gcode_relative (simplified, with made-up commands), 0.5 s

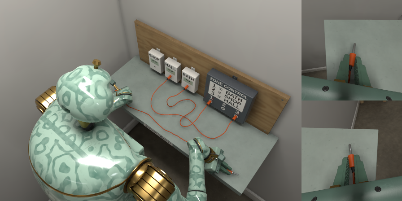R 407 -342 875, 26 -71 -65, -94 -34 0, 12. L 411 401 875, 27 72 -64, 94 -35 0, 12. Base. Camera -104 -436 2052, 40 44 -80, 66 -75 -8

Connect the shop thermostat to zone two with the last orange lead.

T1 G91 G1 X6.1 Y4.4 Z25.7 A0.0 B-0.2 C2.3 S0.0
T2 G91 G1 X8.6 Y-3.4 Z20.8 A0.2 B-0.1 C-2.5 S0.0
